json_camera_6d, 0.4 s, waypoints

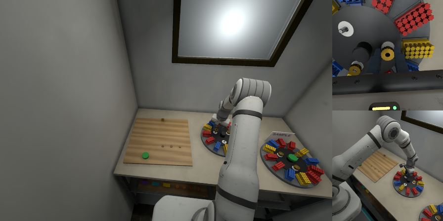R 367 139 945, 0 73 68, -83 -38 41, 24. Base. Camera 807, 0 -74 -67
{"arm": {"position": [0.367, 0.139, 0.945], "rotation": [-0.553, 0.567, -0.610, -0.833, -0.376, 0.406], "gripper": 0.024}, "base": [0.000, 0.000, 0.000]}

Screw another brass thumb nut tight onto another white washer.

{"arm": {"position": [0.367, 0.147, 0.952], "rotation": [-0.554, 0.566, -0.611, -0.833, -0.376, 0.406], "gripper": 0.019}, "base": [0.000, 0.000, 0.000]}
